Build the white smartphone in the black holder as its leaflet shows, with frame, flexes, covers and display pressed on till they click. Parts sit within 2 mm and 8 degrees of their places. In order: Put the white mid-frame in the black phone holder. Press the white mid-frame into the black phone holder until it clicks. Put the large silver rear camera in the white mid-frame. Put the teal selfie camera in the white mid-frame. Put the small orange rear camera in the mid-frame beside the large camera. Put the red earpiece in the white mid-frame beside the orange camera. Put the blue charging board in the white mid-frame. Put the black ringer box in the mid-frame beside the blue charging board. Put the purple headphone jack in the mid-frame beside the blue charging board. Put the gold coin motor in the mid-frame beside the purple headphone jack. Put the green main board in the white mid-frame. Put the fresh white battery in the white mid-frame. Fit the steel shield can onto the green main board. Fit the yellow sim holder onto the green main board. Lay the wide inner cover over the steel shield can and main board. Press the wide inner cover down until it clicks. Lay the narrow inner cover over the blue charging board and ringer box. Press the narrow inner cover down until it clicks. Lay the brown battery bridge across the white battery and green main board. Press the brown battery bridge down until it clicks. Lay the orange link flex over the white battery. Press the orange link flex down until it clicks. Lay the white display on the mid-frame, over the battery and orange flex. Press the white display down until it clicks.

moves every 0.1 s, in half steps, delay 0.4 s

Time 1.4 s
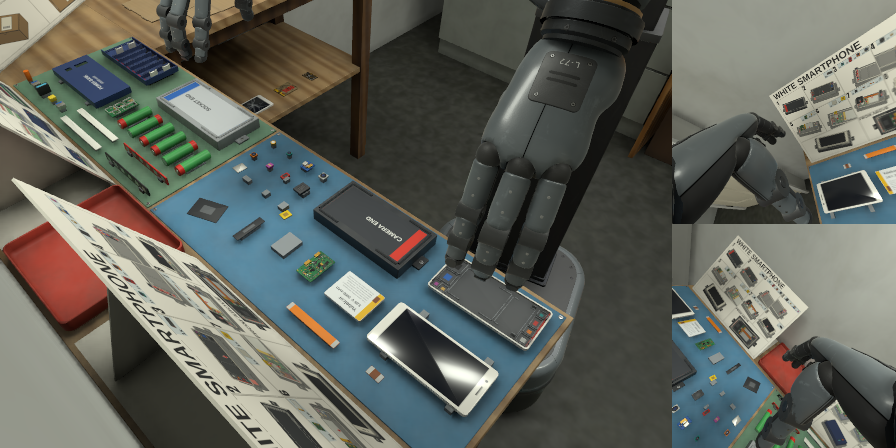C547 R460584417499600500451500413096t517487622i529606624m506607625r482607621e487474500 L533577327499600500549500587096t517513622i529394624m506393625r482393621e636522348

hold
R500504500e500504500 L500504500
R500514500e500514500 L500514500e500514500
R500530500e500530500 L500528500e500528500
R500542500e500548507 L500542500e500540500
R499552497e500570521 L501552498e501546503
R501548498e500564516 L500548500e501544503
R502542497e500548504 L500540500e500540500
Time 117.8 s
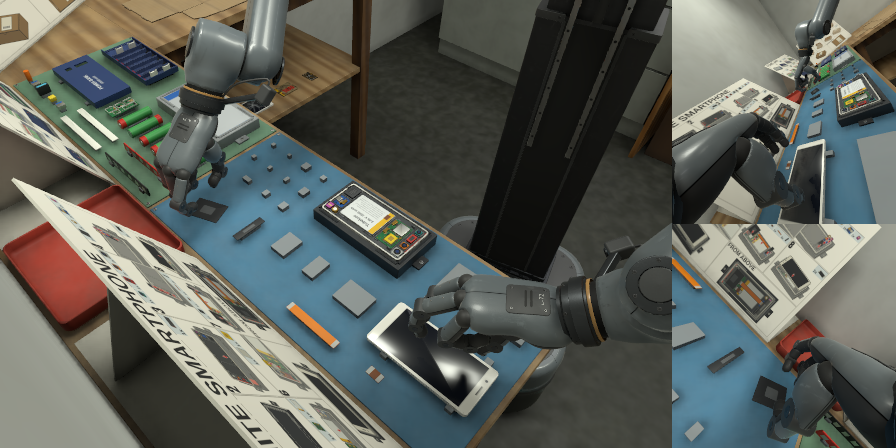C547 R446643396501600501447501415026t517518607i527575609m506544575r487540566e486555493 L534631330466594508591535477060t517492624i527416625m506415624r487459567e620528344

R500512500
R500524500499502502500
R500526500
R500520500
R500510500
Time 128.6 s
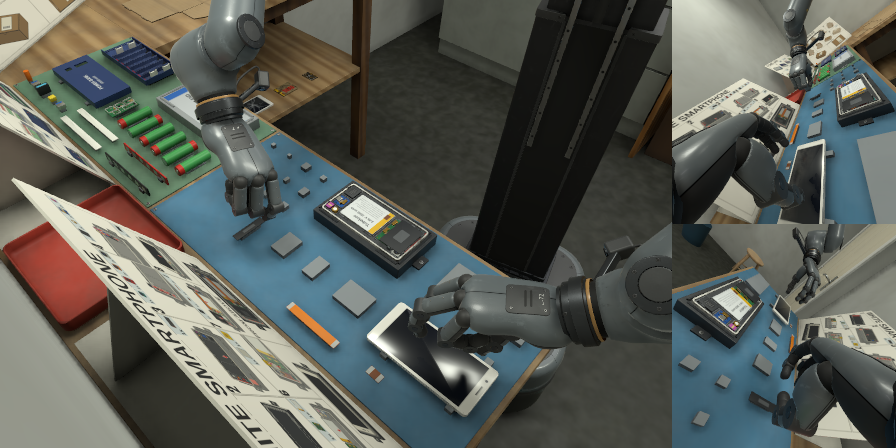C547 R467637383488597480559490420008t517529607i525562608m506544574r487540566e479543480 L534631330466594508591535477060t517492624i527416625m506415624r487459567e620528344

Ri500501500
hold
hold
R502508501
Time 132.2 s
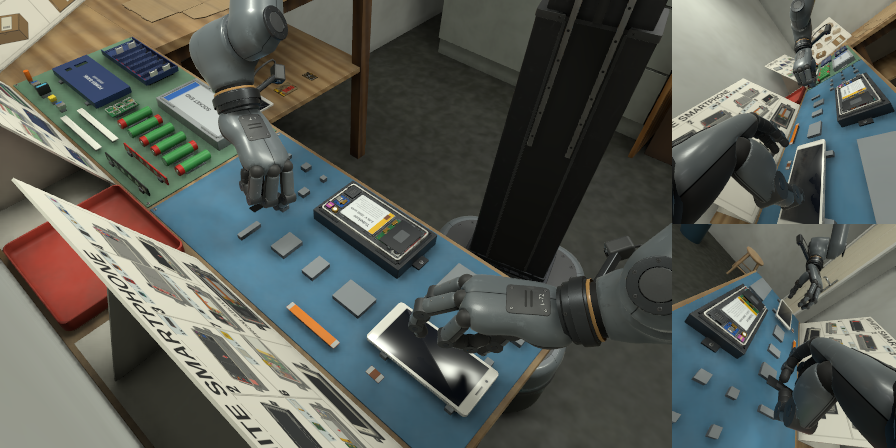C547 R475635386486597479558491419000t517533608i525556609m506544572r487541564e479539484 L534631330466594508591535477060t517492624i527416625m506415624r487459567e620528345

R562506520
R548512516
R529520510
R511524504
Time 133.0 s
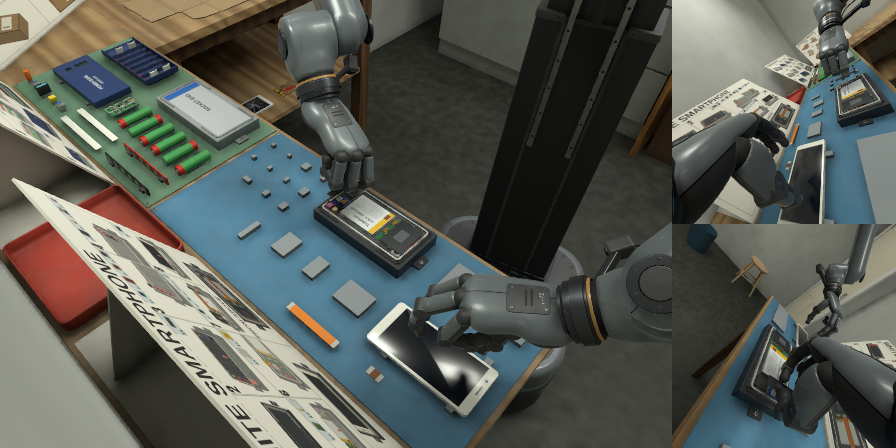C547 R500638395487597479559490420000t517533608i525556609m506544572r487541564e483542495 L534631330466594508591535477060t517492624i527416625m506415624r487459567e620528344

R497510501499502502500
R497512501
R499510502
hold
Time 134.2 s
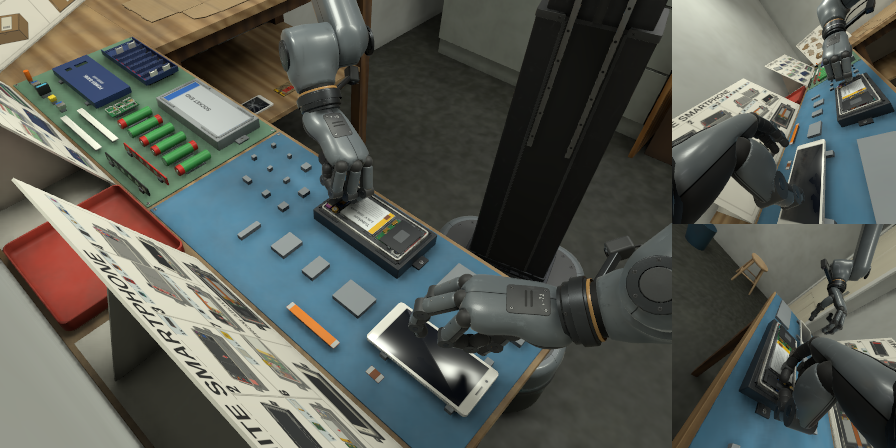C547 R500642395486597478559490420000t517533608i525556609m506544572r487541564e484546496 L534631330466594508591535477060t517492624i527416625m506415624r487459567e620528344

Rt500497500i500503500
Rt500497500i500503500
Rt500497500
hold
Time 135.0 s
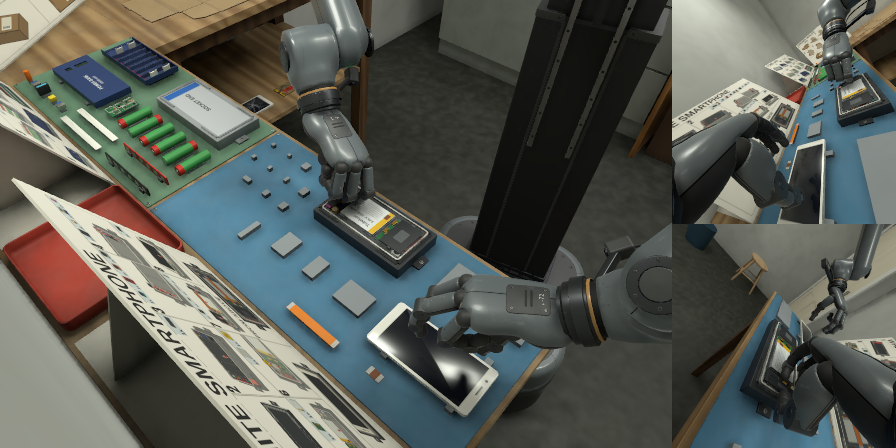C547 R500642395486597478559491420005t517530607i525560609m506544572r487541564e484547496 L534631330466594508591535477060t517492624i527416625m506415624r487459567e620528344

Rt500502500m500500502r500500502
hold
Rt501502500i500497499m500500501r500500501
Rt500504500i499495500m500500501
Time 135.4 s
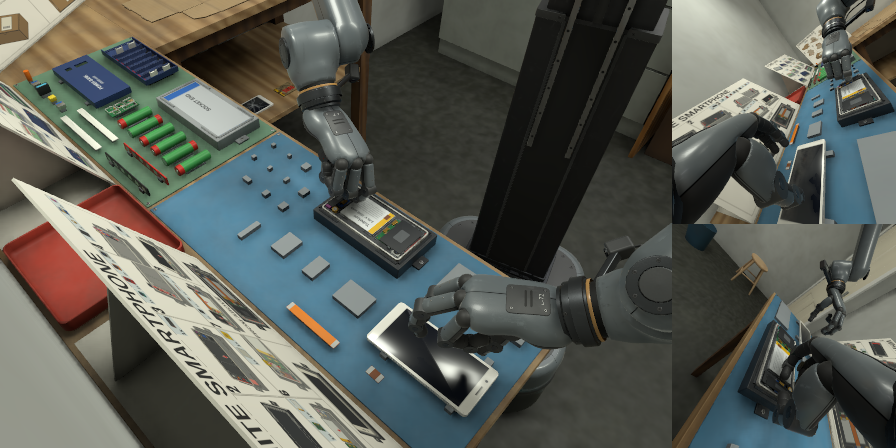C547 R500640395486597478559491420006t517530607i525561609m506544573r487541565e484545496 L534631330466594508591535477060t517492624i527416625m506415624r487459567e620528344

Rt500504500i499495500
Rt500504500i499495500
Rt500503500i499495500
Rt500503500i499495500
Rt500503500
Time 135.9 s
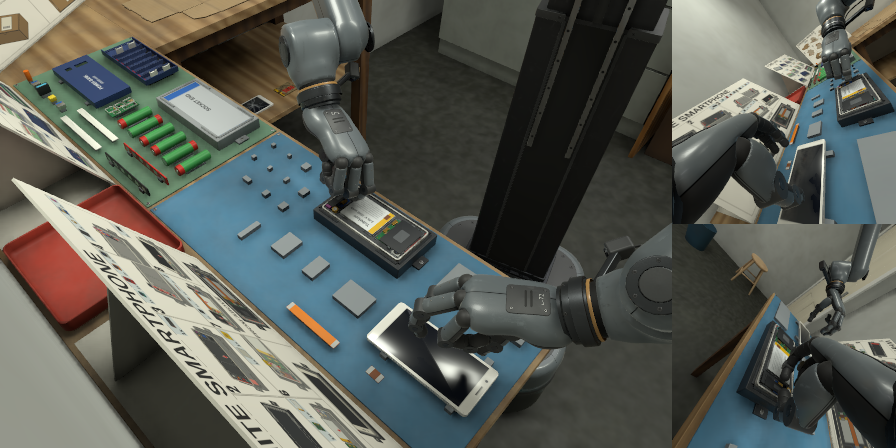C547 R500640395486597478559491420001t517534608i525558609m506544575r487541566e484545496 L534631330466594508591535477060t517492624i527416625m506415624r487459567e620528344

Rt500504500
R500502500t500504500
R500510500t501501499i500498499
R500518500m500500498r500500499
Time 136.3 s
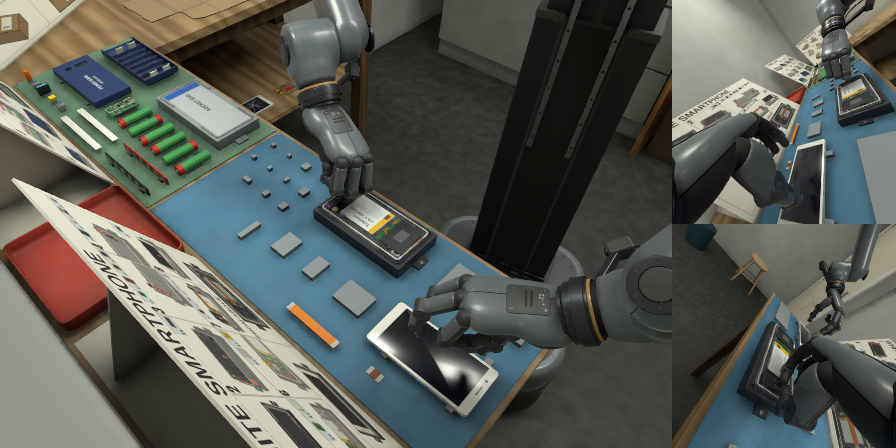C547 R500640395486597478559490420000t517537608i524552609m506544575r487541566e484545496 L534631330466594508591535477060t517492624i527416625m506415624r487459567e620528344

R500522500t501500499r500500498
R499526502m500500497
R498526503r500500498
hold
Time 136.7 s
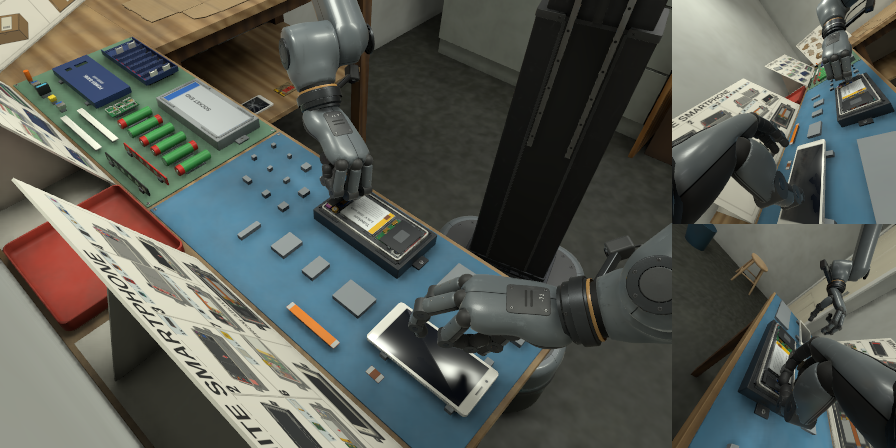C547 R500641395486597478559490420000t517539608i524551609m506544575r487541566e484546496 L534631330466594508591535477060t517492624i527416625m506415624r487459567e620528344

hold
R497508505 L510500494
R498492503 L527498493
R500470488503500499500t500498501i500503501r500500501 L549494487
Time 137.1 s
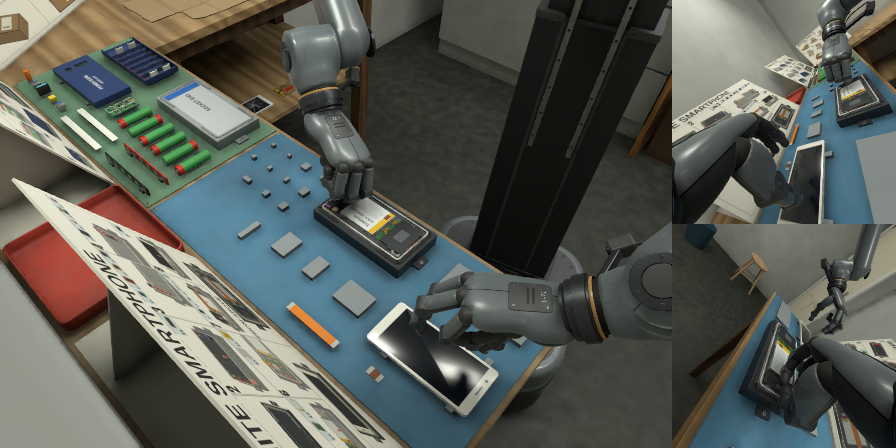C547 R501642394486596477559490420000t517538606i524550607m506544572r487541564e484547495 L534630331466594508591535477060t517492624i527416625m506415624r487459567e620528345

R504452470504500498500t500492502i501511501m500500502r500500502 L564492486
R510462443506500497500t500488501i502515500m500500503r500500503 L557492489
R513484422506500497500t500489501i501513500 L541494494
R511498405507500495500 L519498495
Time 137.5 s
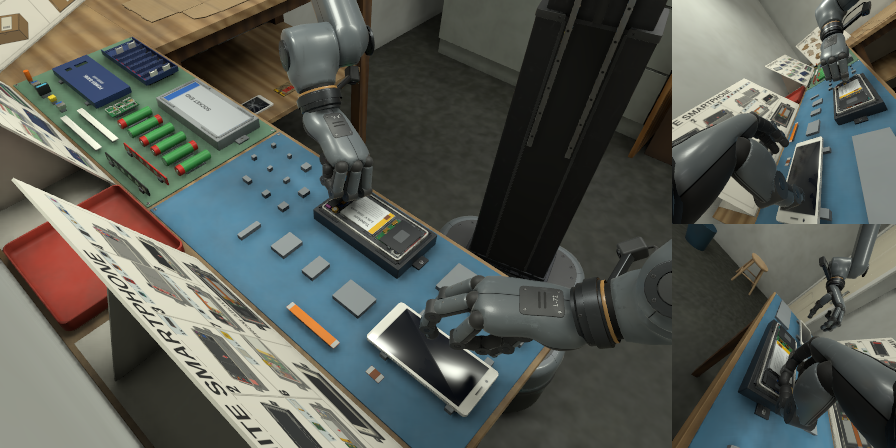C547 R500641395486597479559491419000t517538607i524550609m506544572r487541564e484546495 L538630329466594508591535477060t517492624i527416625m506415624r487459567e623527344

R511500398507500495500t500497499
R514498397507500495500t500499499
R515498398507502495500t500500499
R515498398507502495500
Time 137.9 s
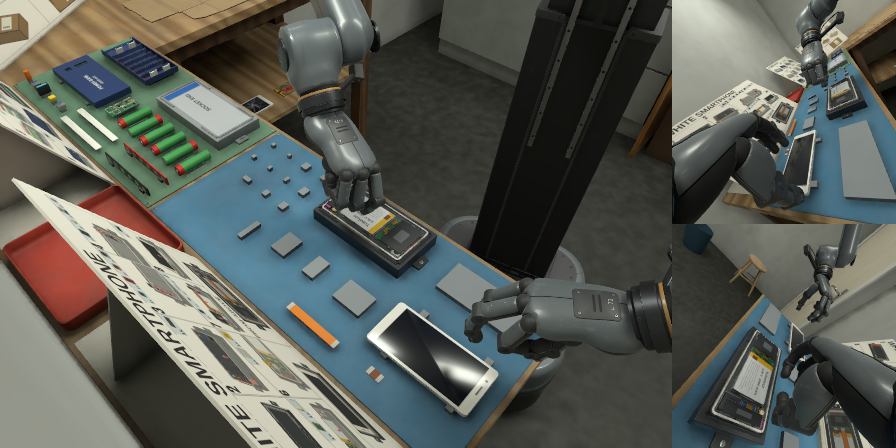C547 R503635381489598483558493419011t517527608i526565609m506544575r487541567e481546487 L549629327466594508591535477060t517492624i527416625m506415624r487459567e631524342

R515498398509500496500
R514498397509500496500
R514500397507502495500
R512500403507502495500
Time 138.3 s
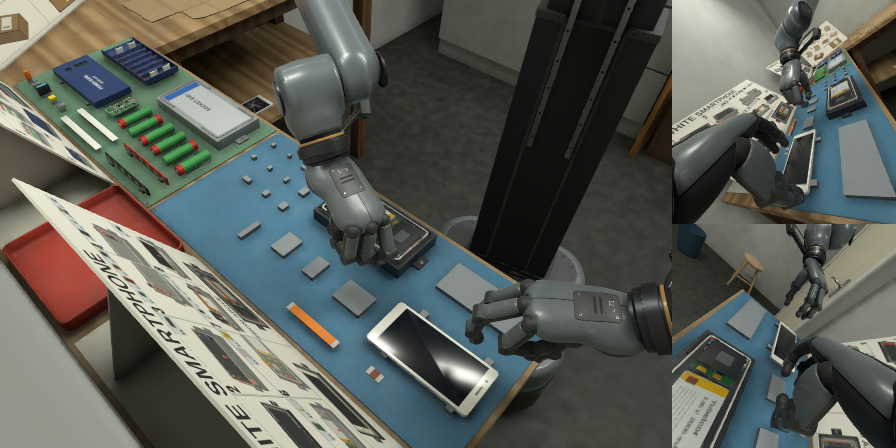C547 R505635359493599489557495418013t517526608i526566609m506544575r487541567e482555467 L549629327466594508591535477060t517492624i527416625m506415624r487459567e632524341

R511504414506500497500
R509522436504500498500
R505540459504502498500
R501542482
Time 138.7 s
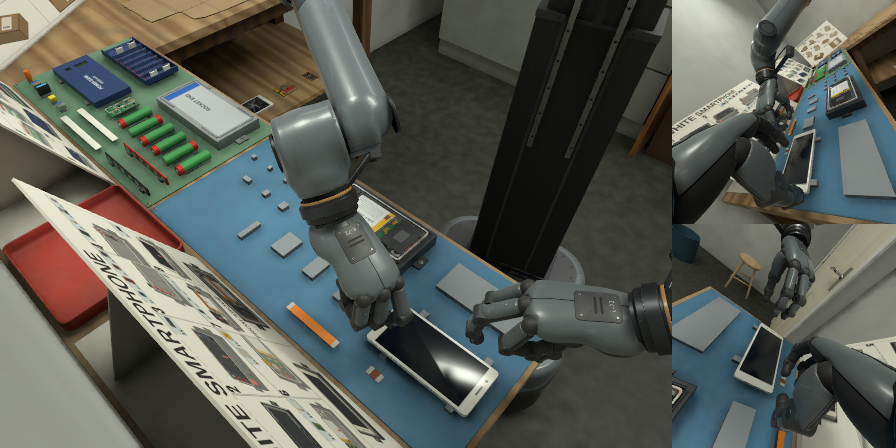C547 R509635337497600496557498418013t517526607i526566609m506544575r487541567e488559444 L549629327466594508591535477060t517492624i527416625m506415624r487459567e632524341

R498532496500500500500
R496520502500500500500
hold
hold
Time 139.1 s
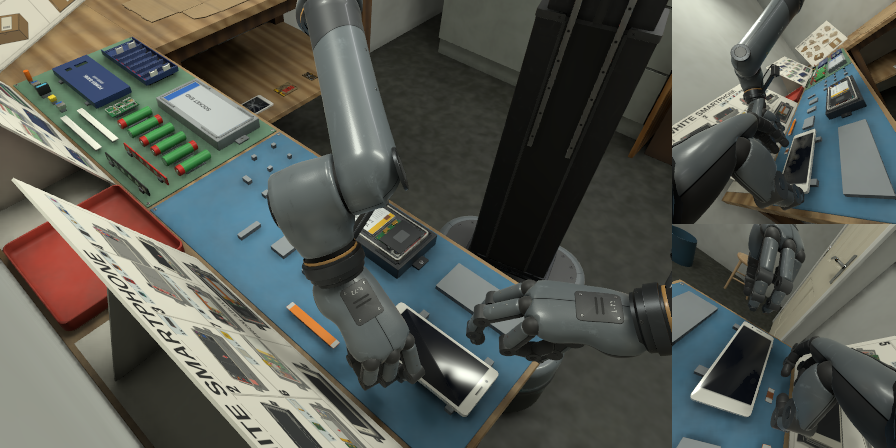C547 R511641324500600500557500418013t517526607i526566609m506544575r487541567e500561426 L549629327466594508591535477060t517492624i527416625m506415624r487459567e632524341

hold
R500514500
R500524500
R502526501
R500520500
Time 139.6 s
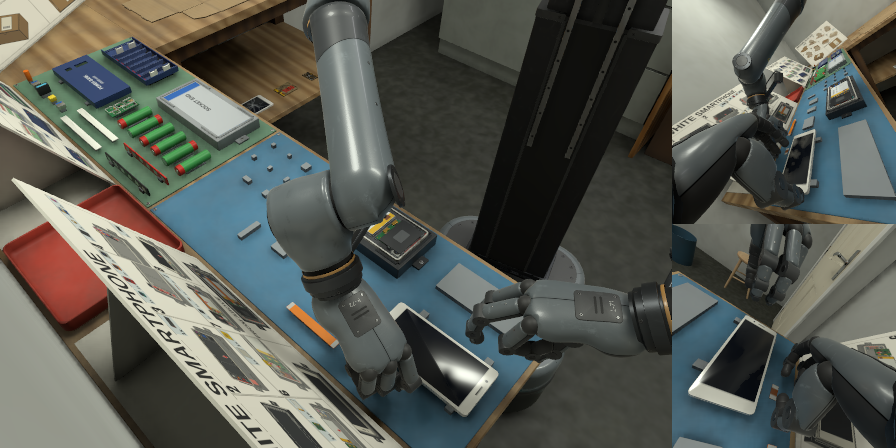C547 R510644324500600500557500418013t517526607i526566609m506544575r487541567e503562424 L549629327466594508591535477060t517492624i527416625m506415624r487459567e632524341

R500512500
R498504499
hold
hold
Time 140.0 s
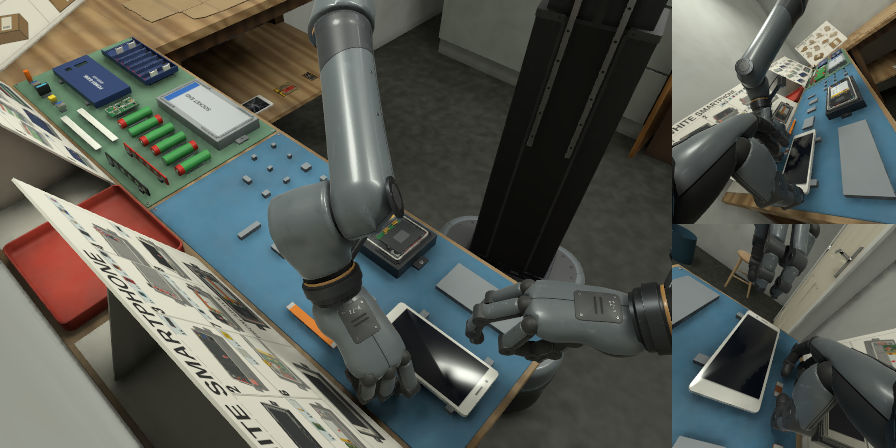C547 R510648325500600501557500418013t517526607i526566609m506544575r487541567e506564423 L549629327466594508591535477060t517492624i527416625m506415624r487459567e632524341

Rt500502500i500498500
Rt500505500i500495500
hold
Ri500496500
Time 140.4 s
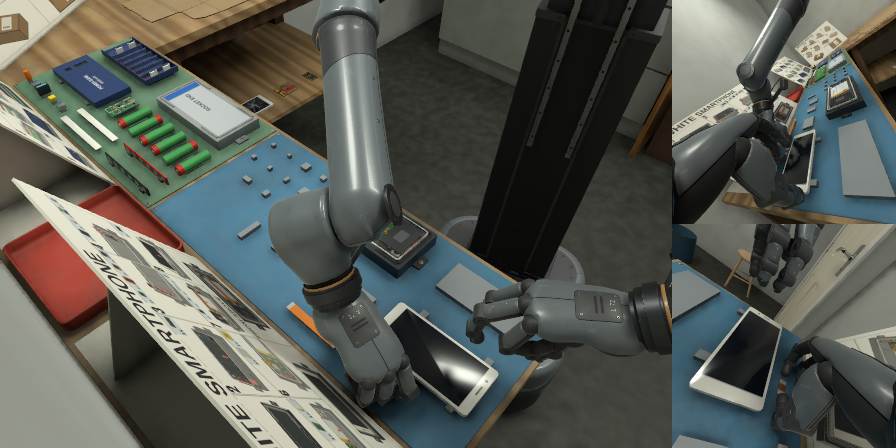C547 R510650324500600500557500418012t517526607i526566609m506544575r487541567e507564422 L549629327466594508591535477060t517492624i527416625m506415624r487459567e632524341

Rt500500501
Rt500498500i500499500m500500499r500500499
Rm500500498r500500498
Rt500500499i500498499
Rm500500498r500500498
hold
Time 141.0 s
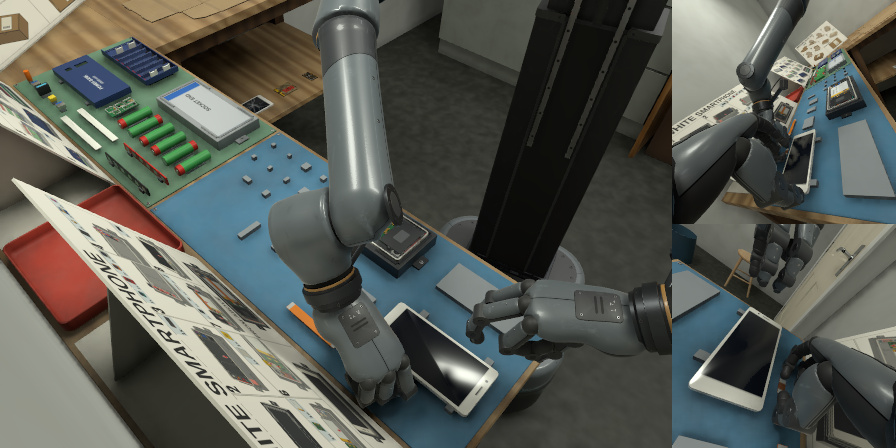C547 R510649324500600500557500418007t517530608i525562609m506544575r487541567e507564422 L549629327466594508591535477060t517492624i527416625m506415624r487459567e632524341

hold
R500486500
R500468500
R501446503
R501436510e454474527
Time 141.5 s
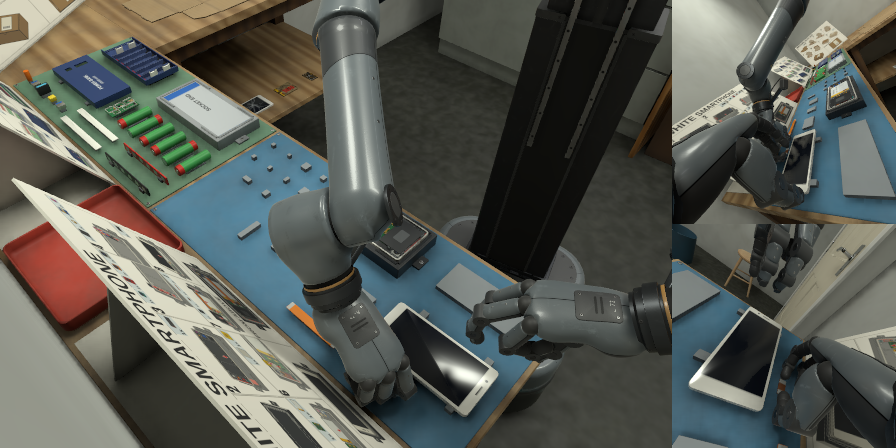C547 R510650324500600500557500418007t517529607i525561609m506544572r487541564e507564422 L549629327466594508591535477060t517492624i527416625m506415624r487459567e632524341

R504446530
R507464552501498498500
R512484579
R513494593
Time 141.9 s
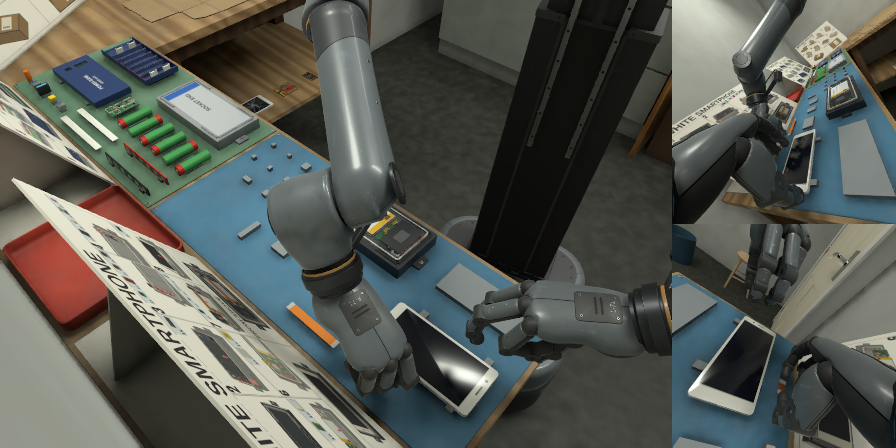C547 R510641325500600500557500418007t517529607i525561609m506544572r487541564e503562425 L549629327466594508591535477060t517492624i527416625m506415624r487459567e632524341

R514502603
R515502606500498500500e463486592
R516502604e469480586
R515500601
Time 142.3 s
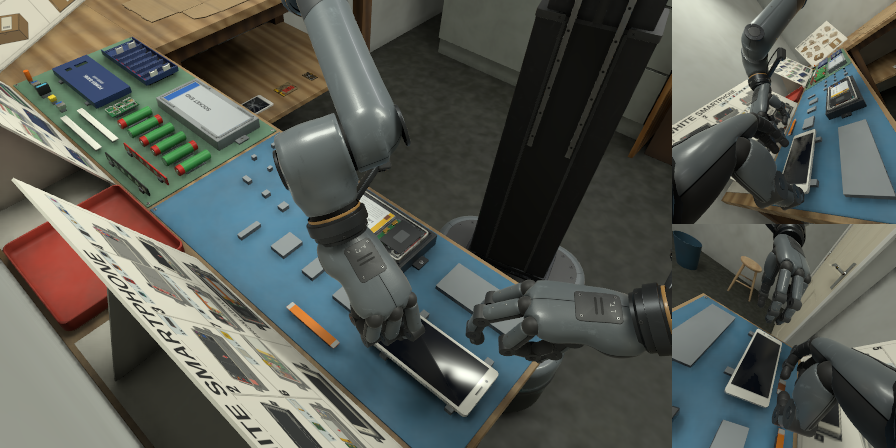C547 R512635337500600501557500418007t517529607i525561609m506544572r487541564e492559437 L549629327466594508591535477060t517492624i527416625m506415624r487459567e631524341

R514502603
R512502599501498498500
R512506583
R509514563
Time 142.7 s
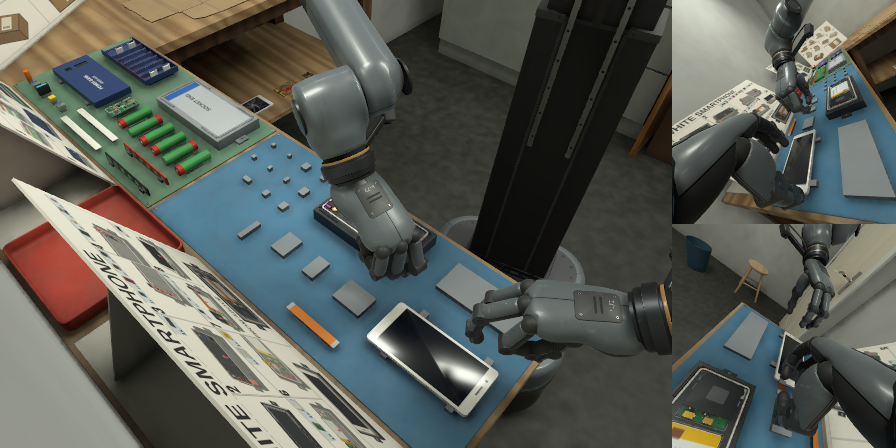C547 R515635360499600500558501418007t517529607i525561609m506544572r487541564e483556457 L549629327466594508591535477060t517492624i527416625m506415624r487459567e631524341

R506524538
R503528515
R501518503
hold
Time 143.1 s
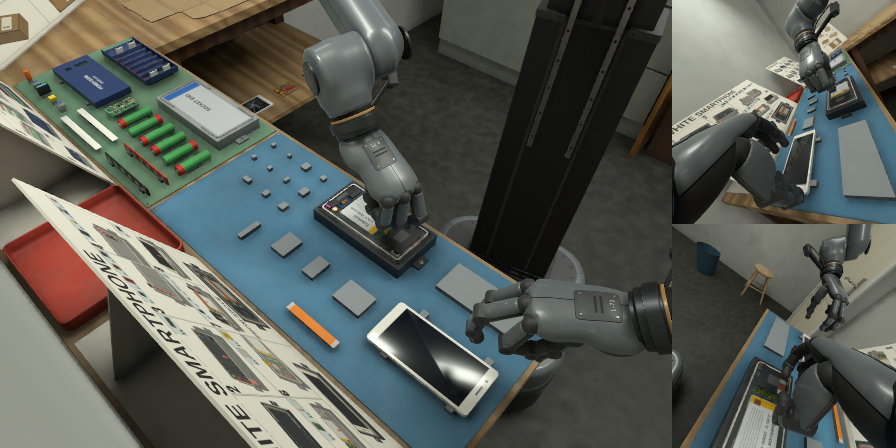C547 R518636379500600500558500419007t517529607i525561609m506544572r487541564e481552474 L549629327466594508591535477060t517492624i527416625m506415624r487459567e631524341

hold
hold
R500506500503502499500
R500510500503504499500
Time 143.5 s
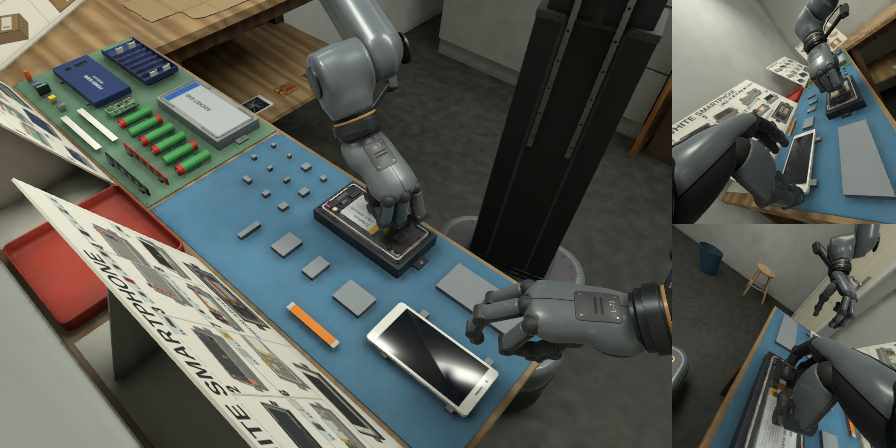C547 R518640383500600501559501419007t517529607i525561609m506544572r487541564e481552478 L549629327466594508591535477060t517492624i527416625m506415624r487459567e632524341

R500510500
R500508500500502500500
hold
hold
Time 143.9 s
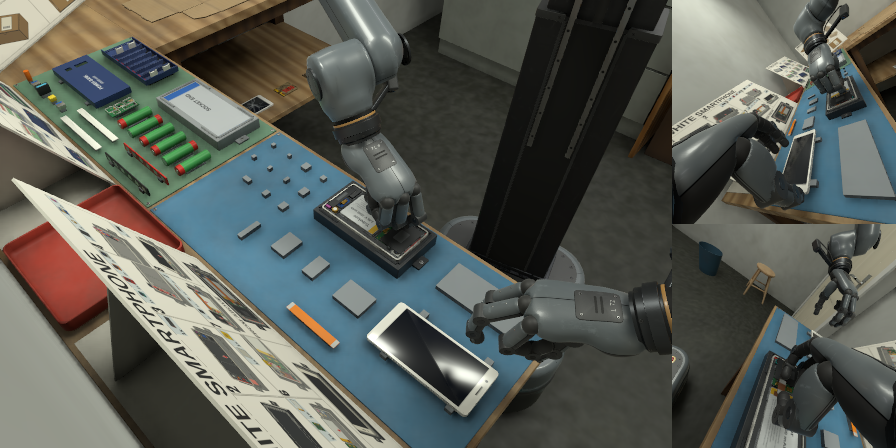C547 R518641383500600502558501418007t517529607i525561609m506544572r487541564e482553477 L549629327466594508591535477060t517492624i527416625m506415624r487459567e632524341

hold
R500502500
R500504500i500499500
hold
Rt500499500i500501500
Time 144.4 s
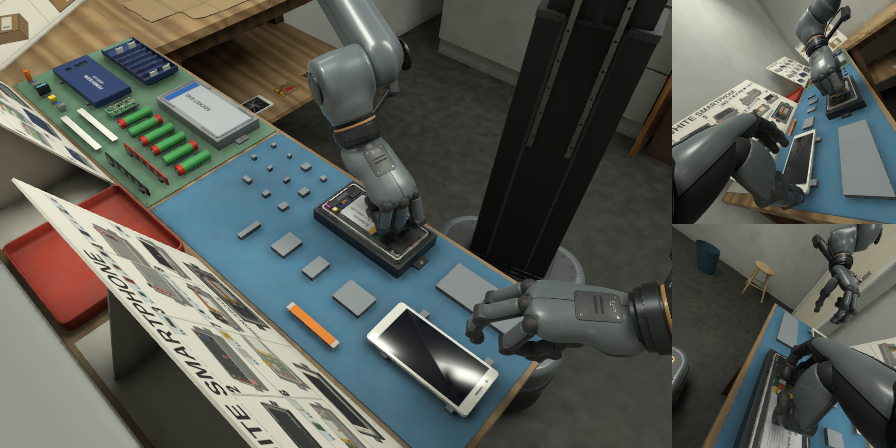C547 R518642383500600502557501418007t517529607i525561609m506544572r487541564e482554477 L549629327466594508591535477060t517492624i527416625m506415624r487459567e632524341

Rt500498500i500502500
Ri500503500
Rt500499500
hold
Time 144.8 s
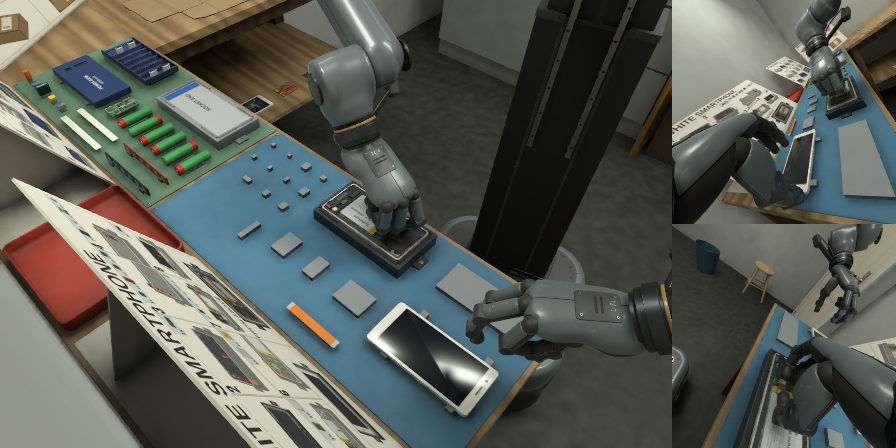C547 R518642383500600502557501418007t517529607i525561609m506544572r487541564e482554477 L549629327466594508591535477060t517492624i527416625m506415624r487459567e632524341

R502494501i500502501
R502488501t500502500i500499501m500500503r500500503
R500490500t500505501i499496501
hold
Rt500504500i499495500
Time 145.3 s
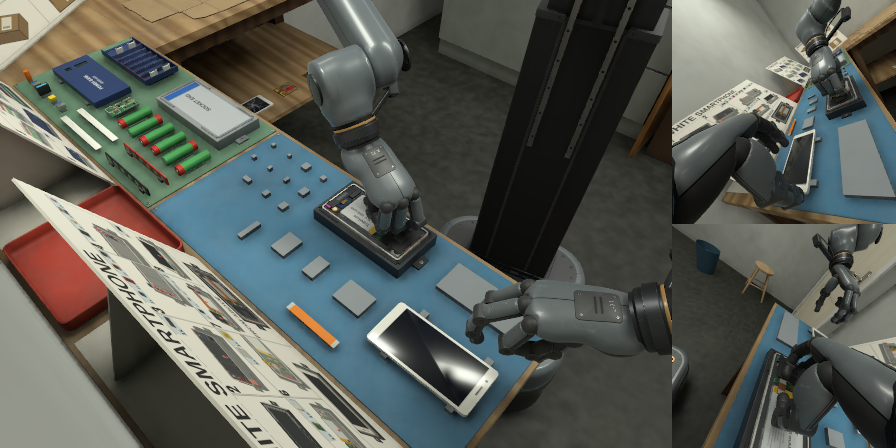C547 R518642383500600502557501418010t517527607i525563608m506544572r487541564e482554477 L549629327466594508591535477060t517492624i527416625m506415624r487459567e631524341

Ri499495500
hold
Rt500502500i500498500
Rt500503500
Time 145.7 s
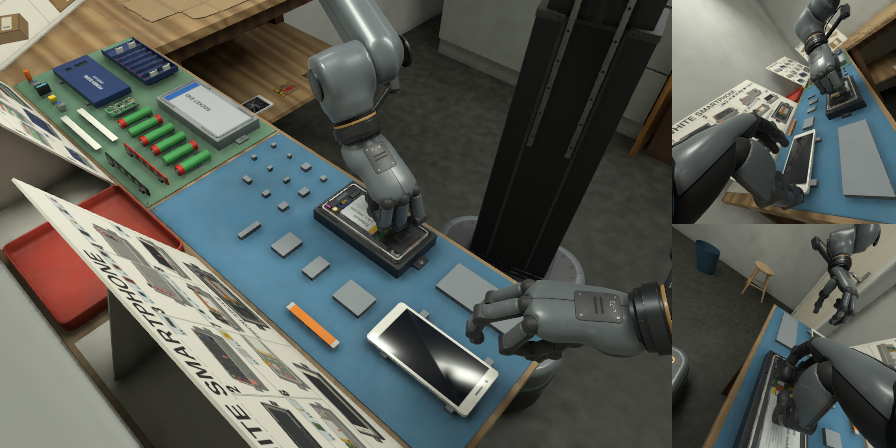C547 R518641383500600502557502418005t517531608i525561609m506544575r487541567e482553478 L549629327466594508591535477060t517492624i527416625m506415624r487459567e632524341

Rt500501500
Ri500499499m500500499r500500499
Rt500502500i500500499m500500501r500499500
R500508500m500500501
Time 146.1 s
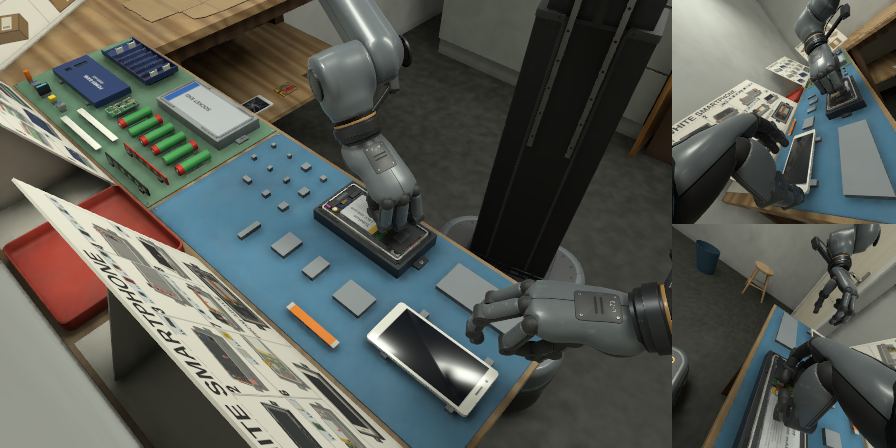C547 R518641383500600502557501418000t517533608i525556609m506544575r487541567e482553477 L549629327466594508591535477060t517492624i527416625m506415624r487459567e632524341

R501518498i500501500m500500501
R500522500
R499524502t500499501m500500499
Rt500500501i500500501m500500498r500501499
R501522503m500500497r500501498
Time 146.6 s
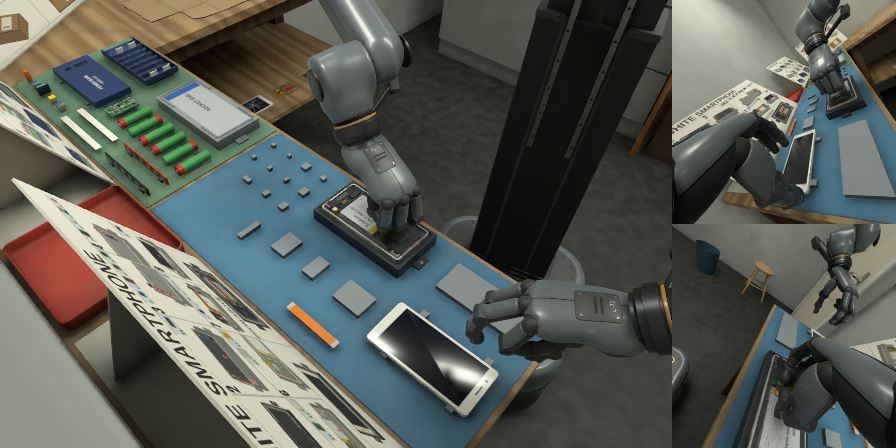C547 R518641383500600502557501418000t517536608i525556608m506544575r487540567e482554477 L549629327466594508591535477060t517492624i527416625m506415624r487459567e632524341

hold
Rm500500498r500500498
R499518502
R499506502
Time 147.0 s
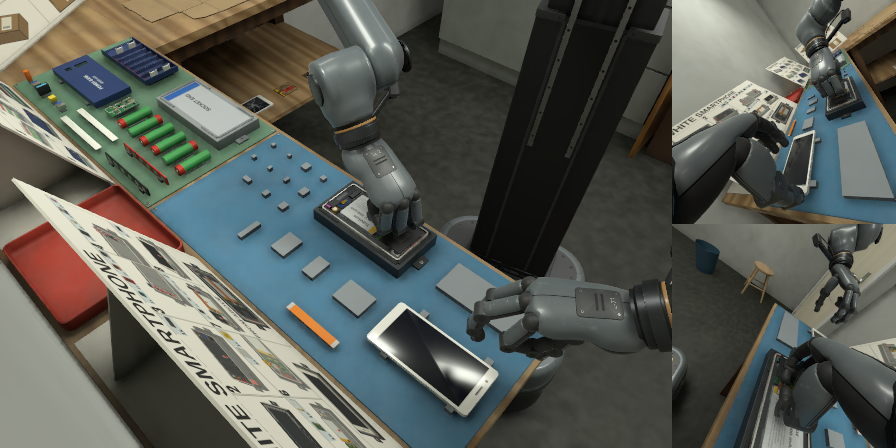C547 R518643383500600501557501418000t517536606i525555607m506544575r487540567e482555477 L549629328466594508591535477060t517492624i527416625m506415624r487459567e631524341

R499490502502502501500
R497472498501512503500t500499501i500502501
R492460491499524506500t500496500i500504500m500500502r500500502
R486466480499532506500t500495500i501506500m500500503
R482478471497534505500r500500502
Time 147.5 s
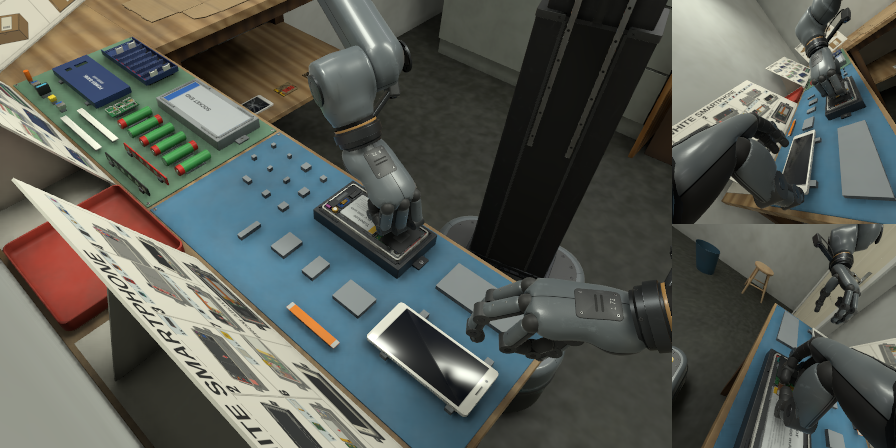C547 R518643383500600502557501418000t517536606i525555607m506544572r487541564e482555477 L549629327466594508591535477060t517492624i527416625m506415624r487459567e631524341

R475490463498536508500
R472498461498538508500r500500501
R474500462498536508500
R474500464498536508500
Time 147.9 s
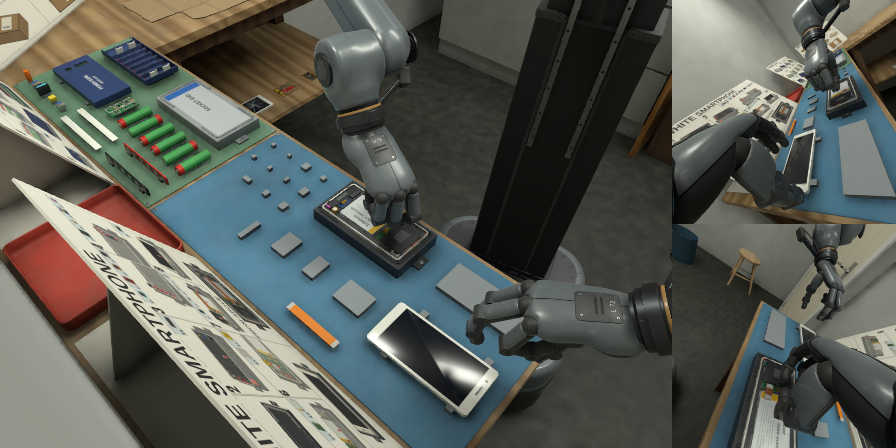C547 R517636380498600502544503410001t517533607i525559608m506544573r487540565e483556480 L549629327466594508591535477060t517492624i527416625m506415624r487459567e632524341

R475500463498536508500
R475500463498536508500
R475500460498536508500e524534467
R475500460497536510500
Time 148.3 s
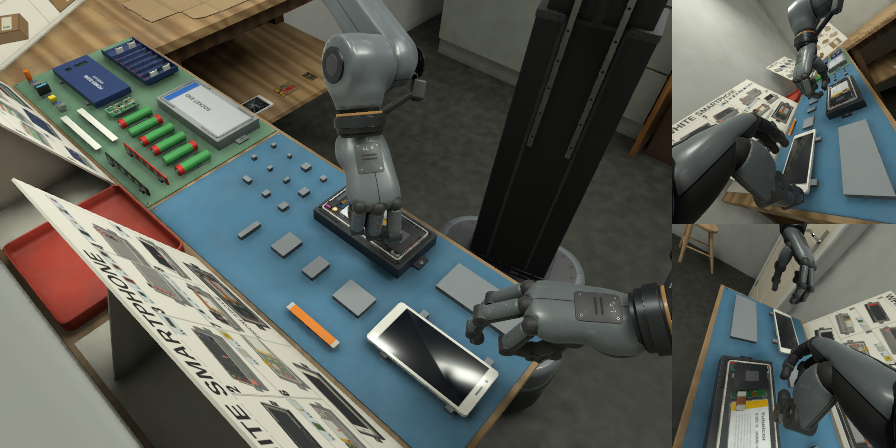C547 R511635372493600502518503402005t517531607i525562608m506544575r487540567e488565479 L549629327466594508591535477060t517492624i527416625m506415624r487459567e632524341

R475500463497536510500
R475500463498536508500
R474500462498536508500
R475500460499536509500
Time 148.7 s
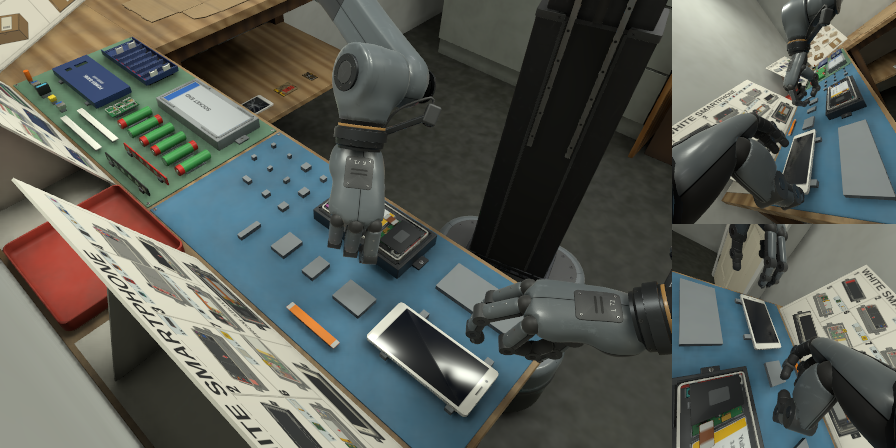C547 R505635364489599503490502401005t517531607i525562608m506544575r487540567e493573474 L549629327466594508591535477060t517492624i527416625m506415624r487459567e632524341

R475500460499536509500
R475500460498536508500
R474502462498536508500
R477506464498534508500
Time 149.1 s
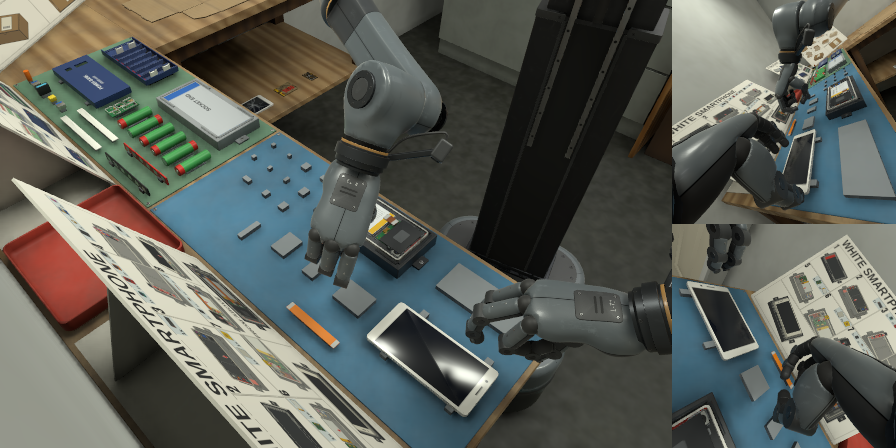C547 R499635356484599506464499407005t517531607i525562608m506544575r487540567e499579465 L549629327466594508591535477060t517492624i527416625m506415624r487459567e632524341

R480518470498534508500e527500442
R486530476498534508500
R492534486499528506500
R499530495500520504500
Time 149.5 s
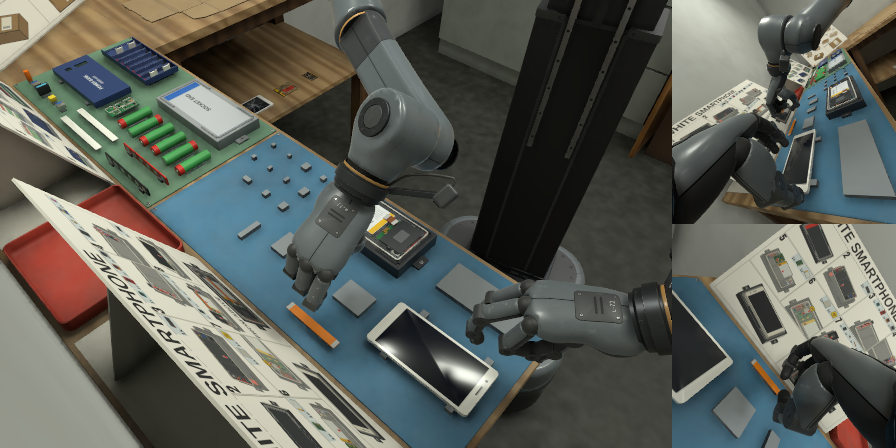C547 R493635348481598510440496420005t517531607i525562608m506544575r487540567e506582452 L549629327466594508591535477060t517492624i527416625m506415624r487459567e632524341

R502518501
R502506501499502502500
hold
hold
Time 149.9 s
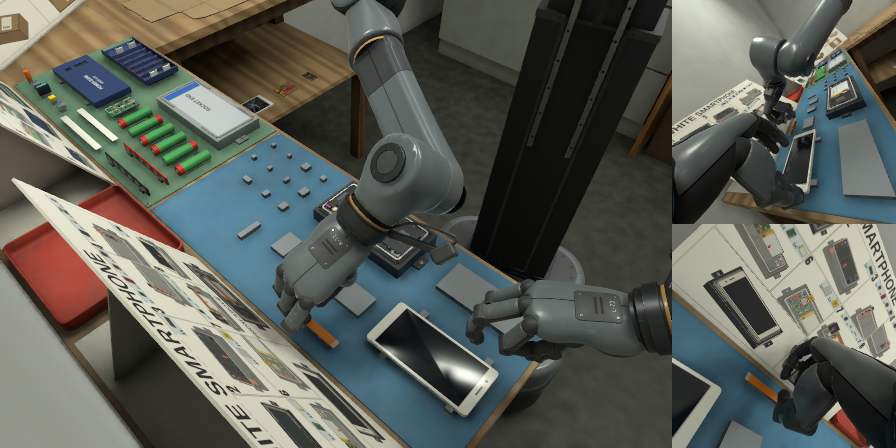C547 R490641343479597514423492437005t517531607i525562608m506544575r487540567e512583441 L549629327466594508591535477060t517492624i527416625m506415624r487459567e632524341

R499510502
R499520502498500499500
R501522503
R502516501
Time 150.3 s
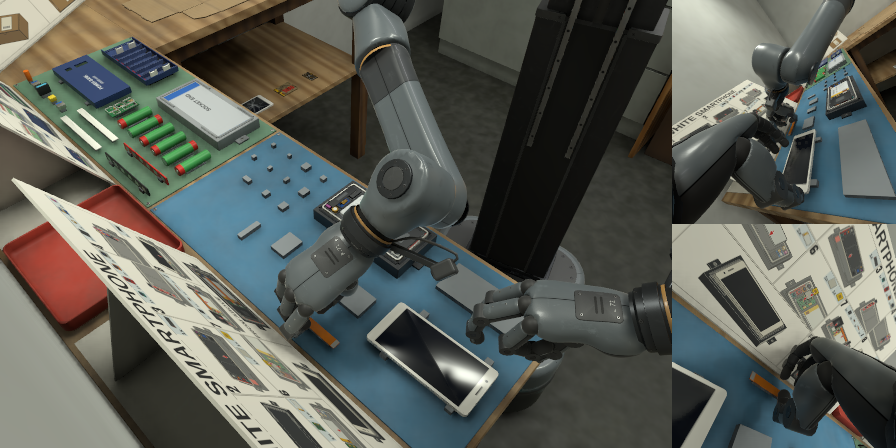C547 R490643343478596515420490441005t517531607i525562608m506544575r487540567e514583440 L549629327466594508591535477060t517492624i527416625m506415624r487459567e632524341

R500510500
hold
hold
hold
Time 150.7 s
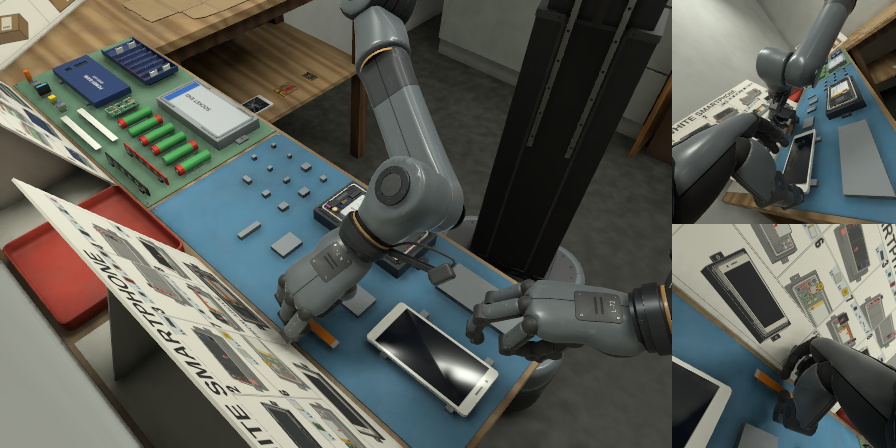C547 R490646343478597514420490441005t517531607i525562608m506544575r487540567e515583440 L549629327466594508591535477060t517492624i527416625m506415624r487459567e632524341

Rt500505500i500496500
hold
Ri500496500
Rt500503500i500496500
Rt500498500i500500501
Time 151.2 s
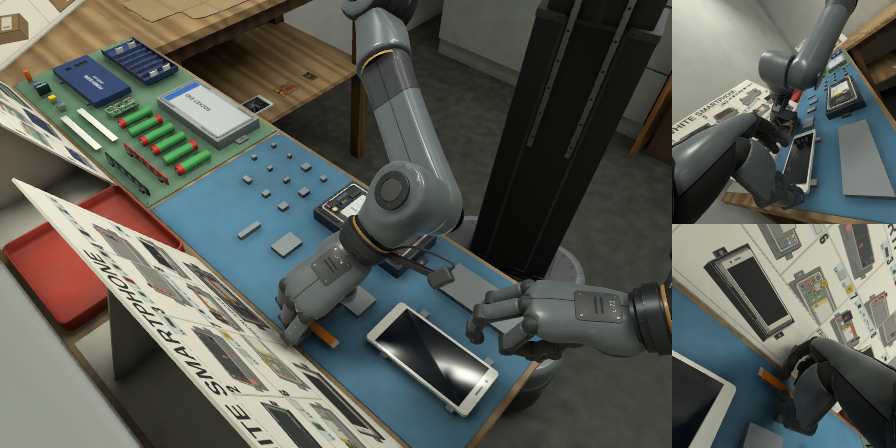C547 R490648343478597514420490441005t517531607i525562608m506544575r487540567e515584440 L549629327466594508591535477060t517492624i527416625m506415624r487459567e632524341

Rt500499499i500499499m500500499r500500499
Rt500501499i500498499m500500498r500500498
Rt500501500
Rm500500498r500500498
hold
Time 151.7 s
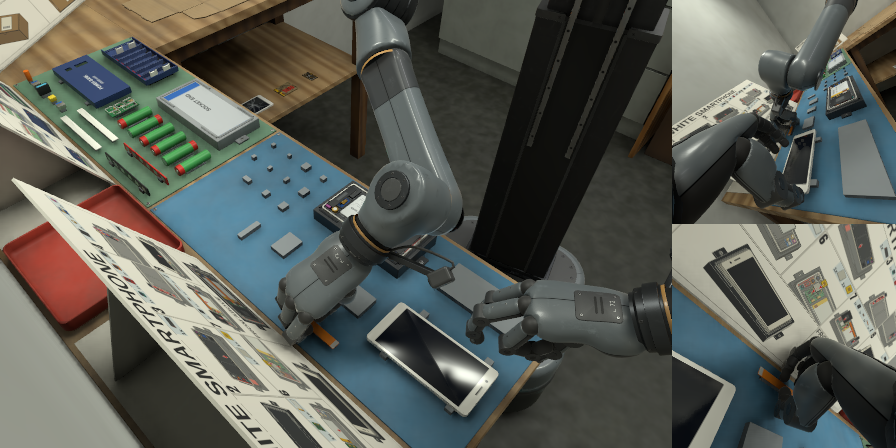C547 R490648343478597514420490441000t517535608i525558609m506544575r487540567e515584440 L549629327466594508591535477060t517492624i527416625m506415624r487459567e632524341

hold
R500486500m500500499
R501470503
R503452506
